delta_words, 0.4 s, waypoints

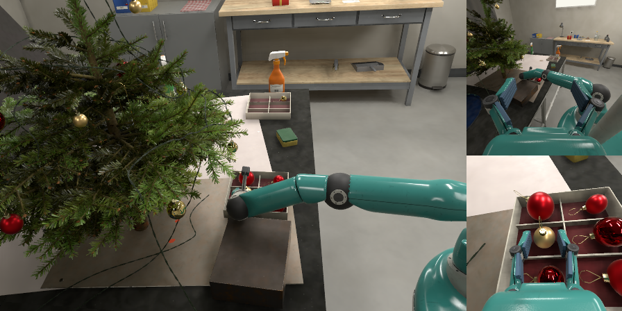R -21 857 969, 8 52 85, 99 7 -14, 48. L 313 391 329, -28 7 96, 96 5 28, 96. Camera 1690, -4 58 81, 100 8 0

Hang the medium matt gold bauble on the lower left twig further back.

R right 0 tipaway 0 close 13
